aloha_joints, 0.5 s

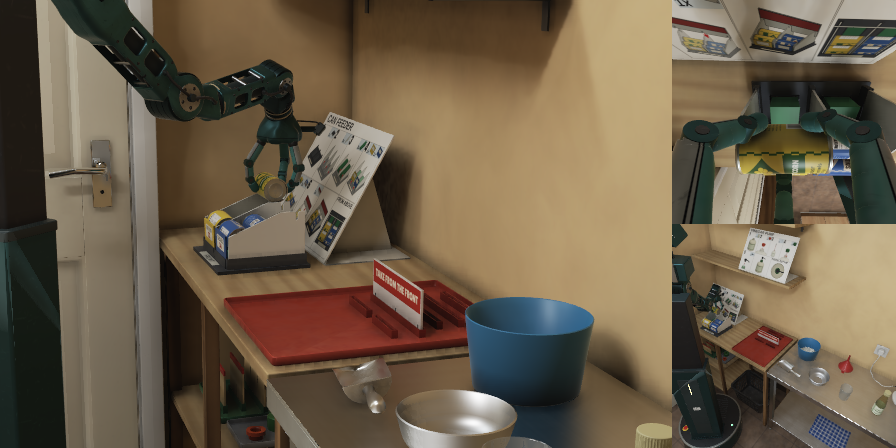R joints 10 39 62 22 -68 147, 639 -56 145, -2 2 -100, -93 -37 2, 53, tips 0 -27 151, 24 14 151, -43 25 152. Torso joints 821. Base. Camera -1314 -1400 587, 83 51 -22, 52 -85 1
[0.172, 0.681, 1.077, 0.381, -1.186, 2.565, 0.36, 0.000, -0.027, 0.151, 0.024, 0.014, 0.151, -0.043, 0.025, 0.152, 0.821, 0.000, 0.000, 0.000]

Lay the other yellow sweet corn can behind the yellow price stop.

[0.174, 0.694, 0.871, 0.422, -1.007, 2.480, 0.26, -0.001, -0.020, 0.148, 0.008, 0.016, 0.146, -0.019, 0.010, 0.145, 0.821, 0.000, 0.000, 0.000]
